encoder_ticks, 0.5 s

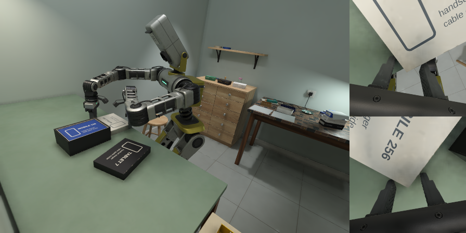R joints 86 23 -94 76 88 -84 -110, 517 -99 28, -1 0 -100, 29 96 0, 44. L joints 77 18 -89 116 78 -93 81, 312 5 27, 0 0 -100, -29 -96 0, 44. Torso joints 334. Base. Camera 474 932 526, -40 -82 -41, -91 39 11
3027,2305,982,2911,3049,1089,799,44,2929,2248,1039,3367,2939,993,2969,44,334,0,0,2048

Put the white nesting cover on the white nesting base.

3027,2313,982,2939,3046,1089,824,44,2931,2251,1041,3354,2941,994,2952,44,334,0,0,2048
